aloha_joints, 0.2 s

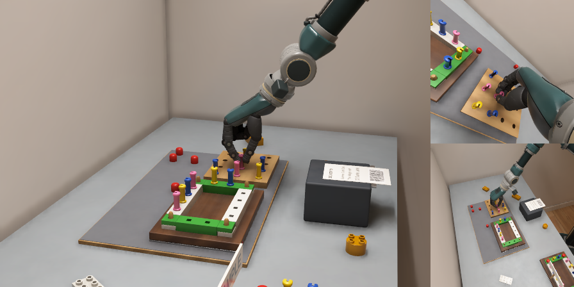R joints 41 124 -106 94 116 1 12, 113 -709 48, 0 0 -100, 58 -81 0, 0, tips 15 39 124, 24 54 125, 6 54 125, -10 40 63, -21 40 58. Torso joints 668. Base. Camera 829 74 443, -60 -73 -33, -77 64 0
[0.717, 2.172, -1.852, 1.642, 2.018, 0.017, 0.216, 0.00, 0.015, 0.039, 0.124, 0.024, 0.054, 0.125, 0.006, 0.054, 0.125, -0.010, 0.040, 0.063, -0.021, 0.040, 0.058, 0.668, 0.000, 0.000, 0.000]

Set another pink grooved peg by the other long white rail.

[0.722, 2.208, -1.823, 1.659, 2.008, -0.020, 0.217, 0.00, 0.016, 0.046, 0.122, 0.023, 0.051, 0.124, 0.006, 0.050, 0.124, -0.010, 0.041, 0.060, -0.020, 0.040, 0.056, 0.668, 0.000, 0.000, 0.000]
